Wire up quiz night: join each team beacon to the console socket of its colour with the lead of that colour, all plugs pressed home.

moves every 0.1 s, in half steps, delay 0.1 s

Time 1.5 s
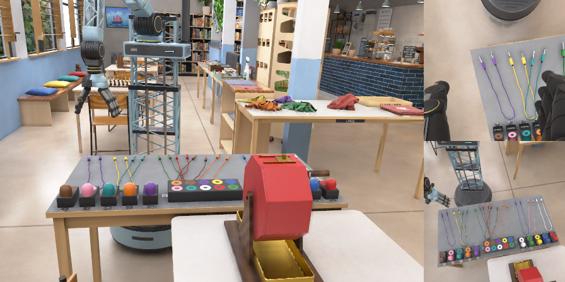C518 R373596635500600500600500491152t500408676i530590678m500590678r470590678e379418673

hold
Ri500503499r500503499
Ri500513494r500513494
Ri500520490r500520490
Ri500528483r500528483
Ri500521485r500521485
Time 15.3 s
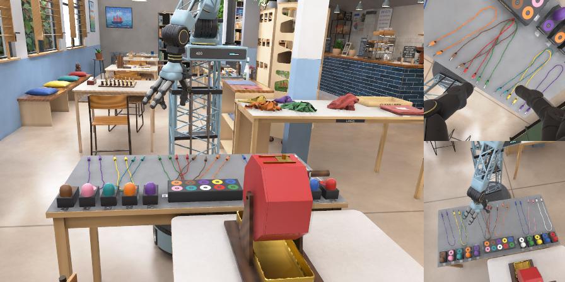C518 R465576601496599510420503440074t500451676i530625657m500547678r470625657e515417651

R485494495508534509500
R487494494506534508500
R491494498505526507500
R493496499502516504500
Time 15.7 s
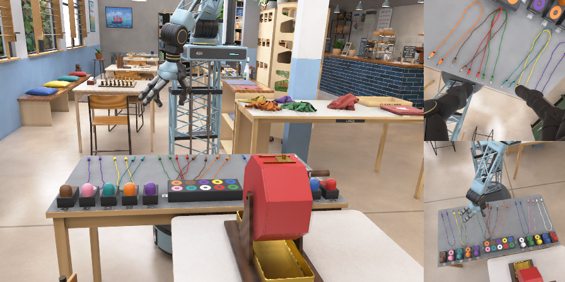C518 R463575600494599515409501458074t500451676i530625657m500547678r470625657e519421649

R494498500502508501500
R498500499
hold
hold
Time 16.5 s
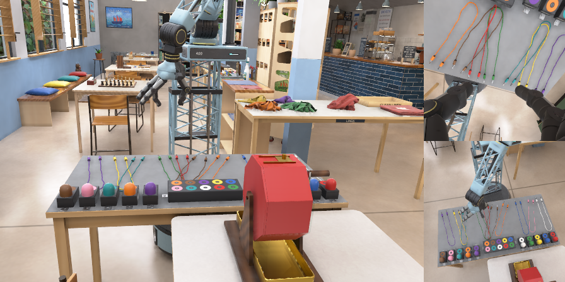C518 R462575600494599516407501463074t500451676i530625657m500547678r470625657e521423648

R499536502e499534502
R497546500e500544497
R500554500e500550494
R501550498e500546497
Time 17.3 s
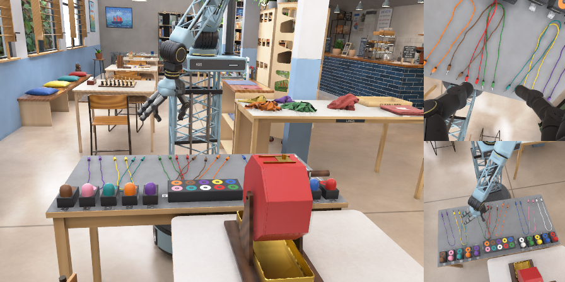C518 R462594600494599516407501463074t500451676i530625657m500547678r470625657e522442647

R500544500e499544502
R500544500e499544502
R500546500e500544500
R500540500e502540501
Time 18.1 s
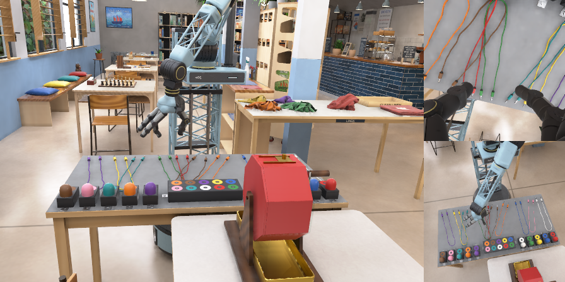C518 R462612600494599516407500463074t500451676i530625657m500547678r470625657e522460647

R500532500e502536507
R499520502e502524507
Re502510504
hold
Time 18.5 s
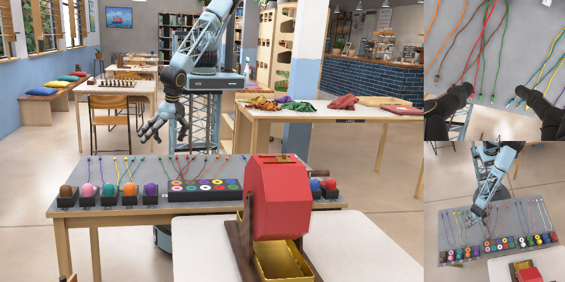C518 R462616600494599516407500463074t500451676i530625657m500547678r470625657e522465648

hold
hold
hold
R498524496497502500500t500501499m500499500
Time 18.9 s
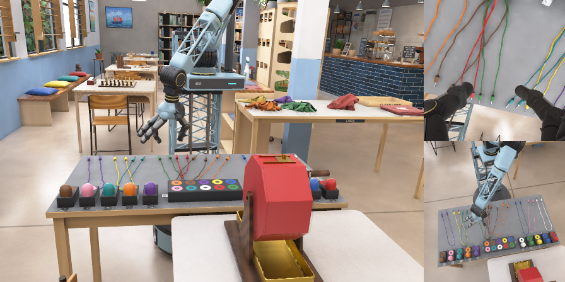C518 R462616600494599516407500463074t500451676i530625657m500547678r470625657e522465648

R495550493494504500500t500505494m500495495
R494568492493506499500t500508489m500492489
R492568491493506499500t500510485m500490485
R492568491493506499500t500510487m500491487
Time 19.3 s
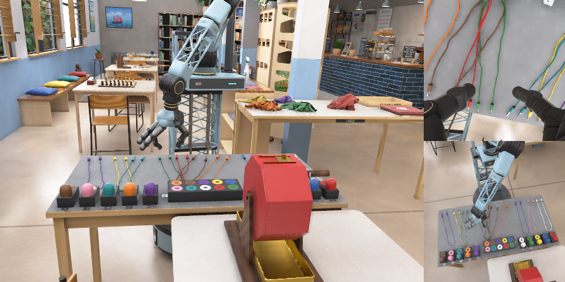C518 R461628599495599513406499466056t500459666i530625657m500538668r470625657e518471643

R494570492491506498500t500509492m500491493
R492570491490506499500m500490497
R491568492490506499500m500494499
R495560493493504499500t500502500m500494499
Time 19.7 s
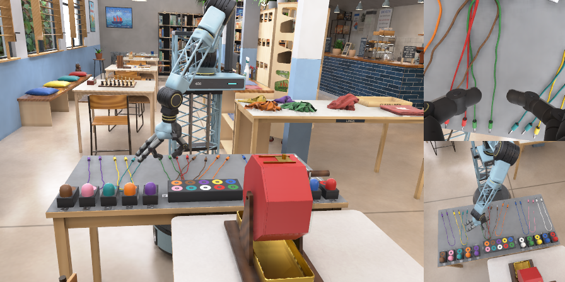C518 R460642597496600507405498470035t500469657i530625657m500527660r470625657e512479637

R495550493493504499500t500504502m500495500
R497528495t500507501
Rt500507498i500497503m500492496r500497502
Rt500500499i500500501m500499500r500500501
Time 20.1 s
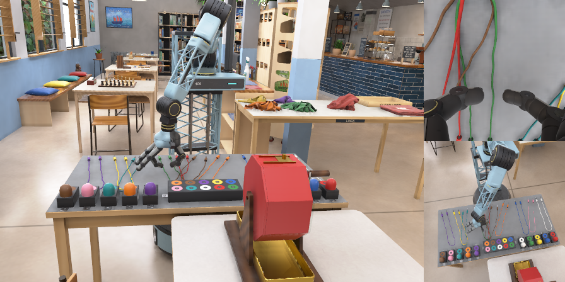C518 R459649596496600505404498472024t500474658i530624657m500521659r470624657e509483635

Rt500501500
Rt500504498i500498501m500492497r500499502
R502508501t500502501i500500499m500502501r500501500
R502524501i500503497m500503501
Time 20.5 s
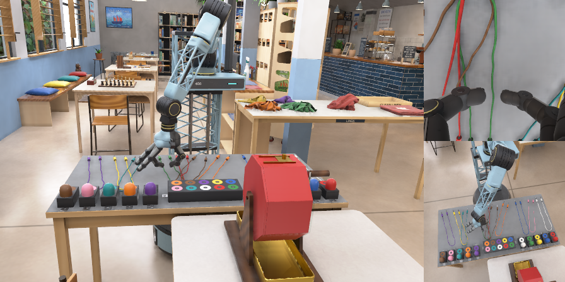C518 R459649596496600504404497472018t500476657i530620661m500517658r470624658e508483635

R502536501i500505496
R500536500
R502528501
R500522500r500502498
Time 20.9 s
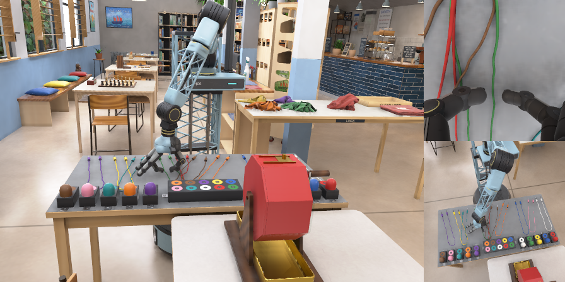C518 R459656596496600505404498472023t500476658i530624658m500522660r470623658e507488633

R500516500
hold
hold
hold
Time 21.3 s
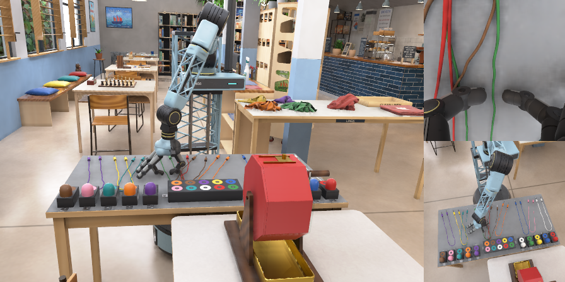C518 R459658596496600504404498472023t500476658i530625657m500522660r470623659e506489632

R500504500
R500506500t500499500
hold
hold
Rt500499501
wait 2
Rt500503501m500497500r500502498
Rt500504501m500496500
Rm500496501
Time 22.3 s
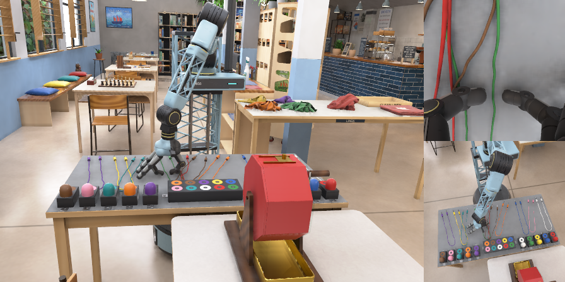C518 R459658596496600504404498472021t500476657i530625657m500521660r470622659e506489632

Rt500503501m500496501
Rt500503501m500495500
Rt500503501m500495500
Rt500503500m500495500
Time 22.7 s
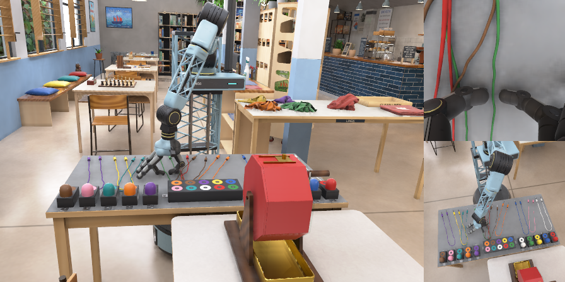C518 R459658596496600504404498472012t500480657i530625657m500516660r470622659e506489632

Rt500503500m500495500
Rt500503500m500495500
Rt500503501m500495500
Rt500504501
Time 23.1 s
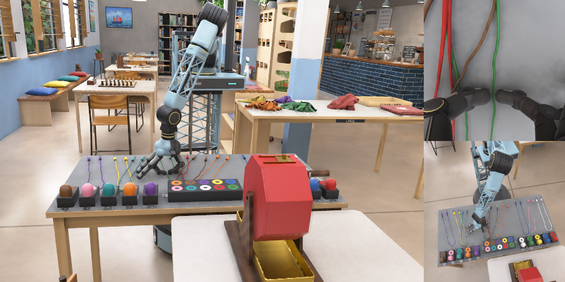C518 R459658596496600504404498472003t500483657i530625657m500510660r470622659e506489632

Rt500504501
Rt500504500
Rt500504500m500495500
hold
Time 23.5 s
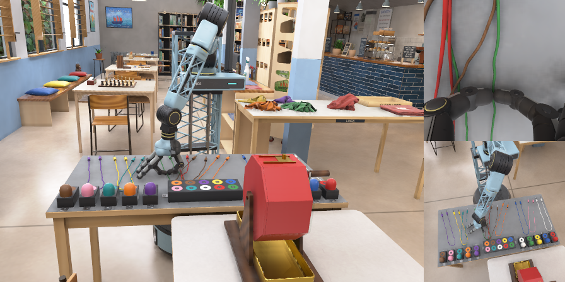C518 R459658596496600504404498472000t500487657i530625657m500508660r470622659e506489632

Rt500501500
Rt500503498i500499501m500496497r500502498
Rt500506497i500495504m500491495r500498502
Rt500508496i500492507m500488493r500494505
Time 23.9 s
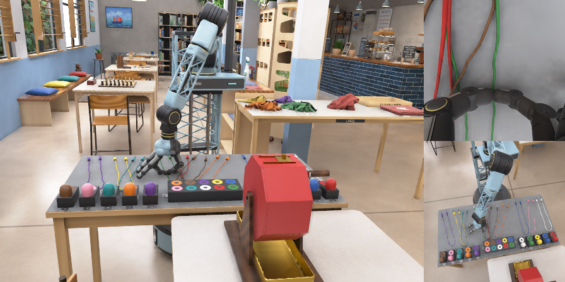C518 R459658596496600504404497472000t500487658i530624657m500507660r470621660e506489632

Ri500493506m500488493r500492506
Ri500492506r500492506
Ri500491506r500494504
Ri500492506
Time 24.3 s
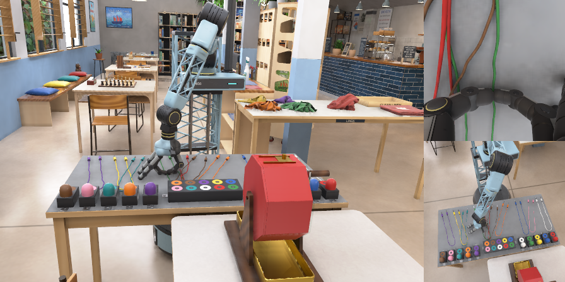C518 R459658596496600504404497472000t500488658i530616664m500507660r470612667e507489632

Ri500492505r500497502
Ri500492505
Ri500492505r500498501
Ri500492505
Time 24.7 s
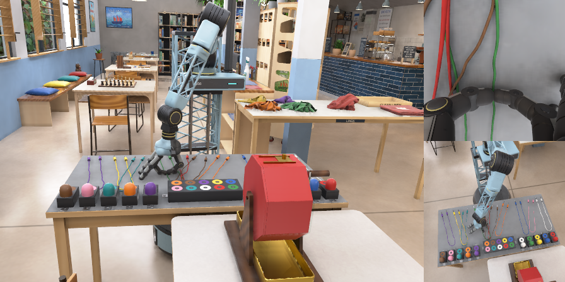C518 R459658596494600504404495472000t500488658i530613666m500507661r470609669e508489632

Ri500492505
Ri500492505
Ri500492505
Ri500492505
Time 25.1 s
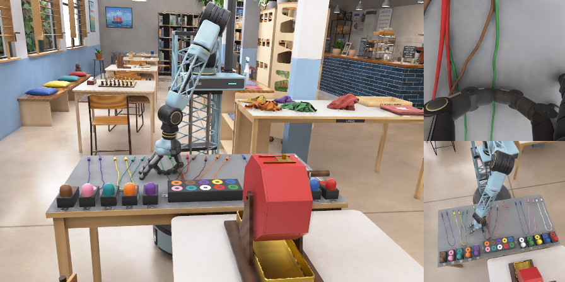C518 R459658595494600503404495472000t500488658i530611667m500507661r470608670e508489632

hold
R503504503i500492505
R503498503
R503482503i500492505
R502462501i500492505
R500440500500502494500i500492505
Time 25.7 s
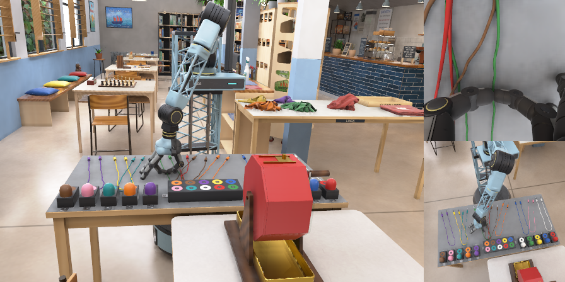C518 R459656596494600504404496472000t500488658i530607670m500507661r470604673e508488633

R502422501497506495500i500494503e504438530
R502408504494510495500
R506400505490514494500
R509392505485518493500i500497501
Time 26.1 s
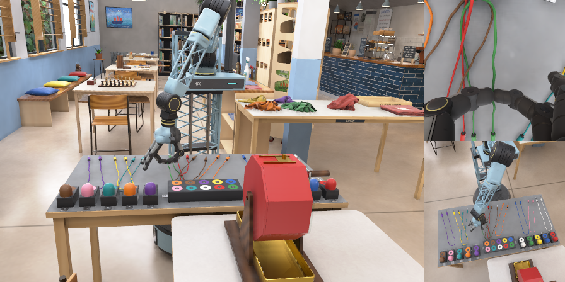C518 R460639596498600501403498477000t500488658i530598675m500507661r470602674e508471641

R509392505485520493500i500497501
R510392506485518493500i500497501
R509392505485518493500
R509390505484518494500
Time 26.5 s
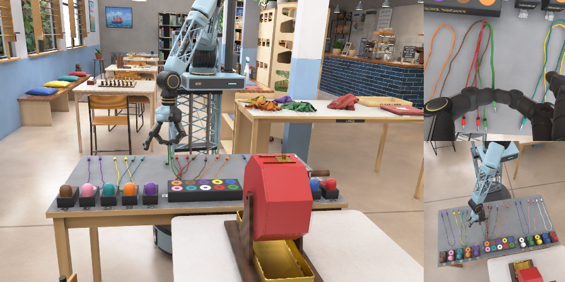C518 R462617597502599489401501490000t500488658i530595676m500507661r470602674e505451656

R509392505484518494500e506422579
R510392506485518493500
R508392507485518493500
R506392505485520493500
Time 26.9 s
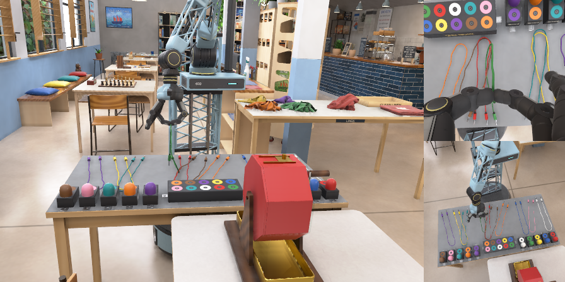C518 R463597598504598479400504501000t500488658i530594676m500507661r470602674e506439669

R507392504482520493500
R507394504482520493500
R505392504482520493500
R506392505484522491500
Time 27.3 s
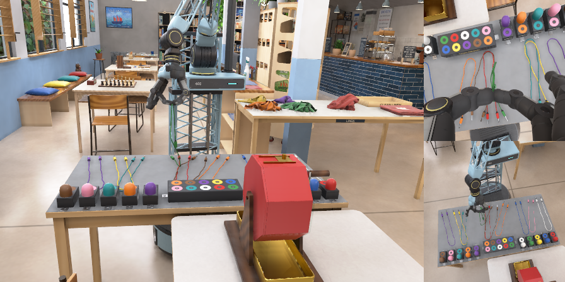C518 R465572598504594465402510516000t500488658i530594676m500507661r470602674e505423693

R507392504481522492500
R505394504481522492500
R502392504478522492500
R503392503479524490500
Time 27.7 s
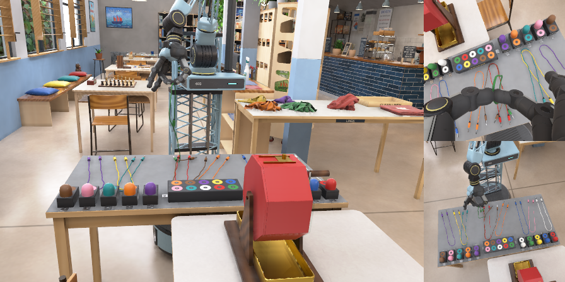C518 R466553599503589454406518528000t500488658i530594676m500507661r470602674e504416709

R503392503479524490500
R504400501481522492500
R504412501482520493500
R504420501484518494500
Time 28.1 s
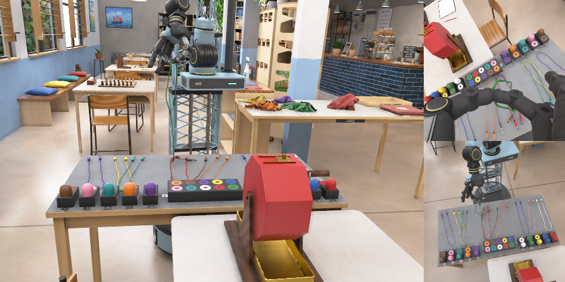C518 R466531599500581441413528539000t500488658i530594676m500507661r470602674e497411731

R503422500484518494500
R502422501484518494500
R502424501484518494500
R503432503487516494500
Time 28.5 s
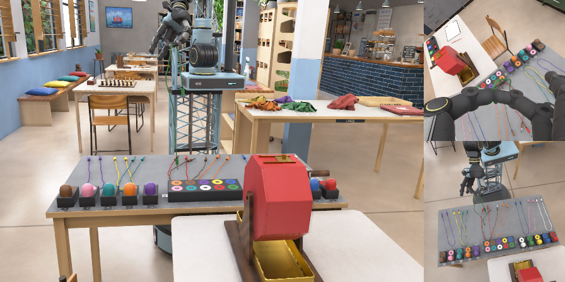C518 R467515600495574433419537546000t500488658i530594676m500507661r470602674e489410747

R504442501488514495500
R503464500
hold
hold
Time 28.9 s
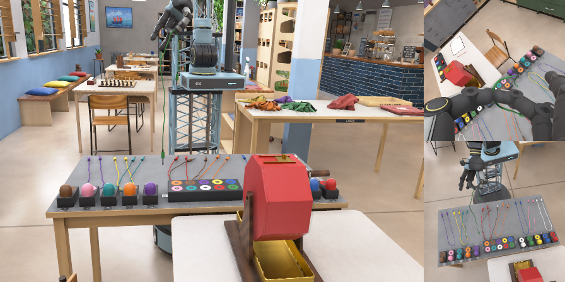C518 R467503600490569428425543551000t500488658i530594676m500507661r470602674e489410755

hold
hold
hold
hold
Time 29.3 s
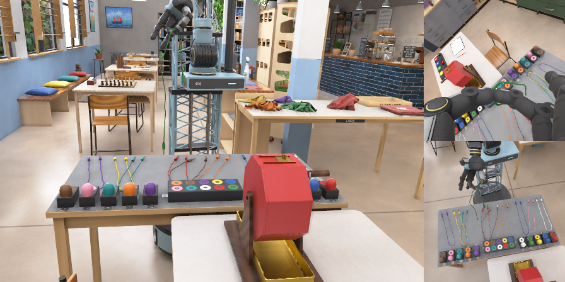C518 R467503600490569428425543551000t500488658i530594676m500507661r470602674e489410755

hold
hold
hold
hold
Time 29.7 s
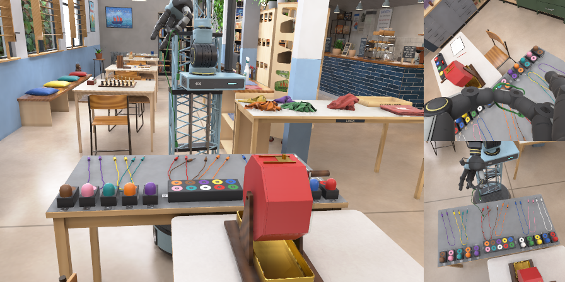C518 R467503600490569428425543551000t500488658i530594676m500507661r470602674e489410755

hold
hold
hold
hold
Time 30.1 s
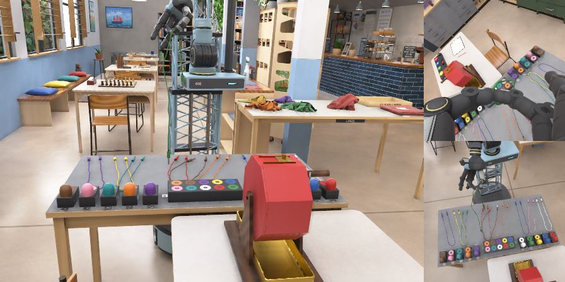C518 R467503600490569428425543551000t500488658i530594676m500507661r470602674e489410755

hold
hold
hold
hold
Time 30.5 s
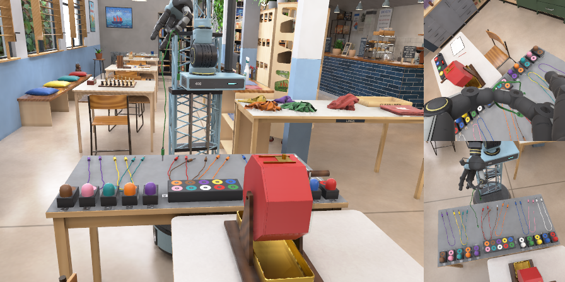C518 R467503600490569428425543551000t500488658i530594676m500507661r470602674e489410755

hold
hold
hold
hold
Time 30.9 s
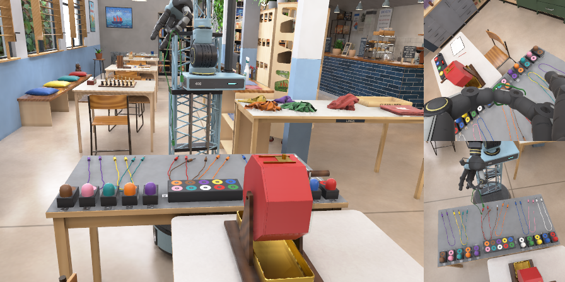C518 R467503600490569428425543551000t500488658i530594676m500507661r470602674e489410755

hold
hold
hold
hold
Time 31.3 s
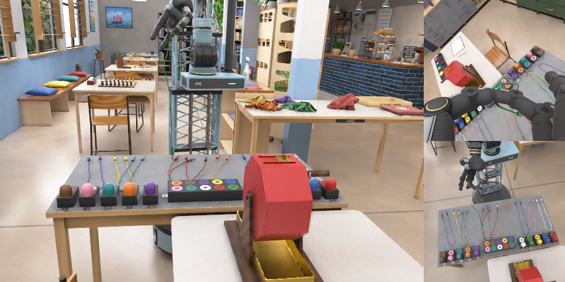C518 R467503600490569428425543551000t500488658i530594676m500507661r470602674e489410755

hold
hold
hold
hold
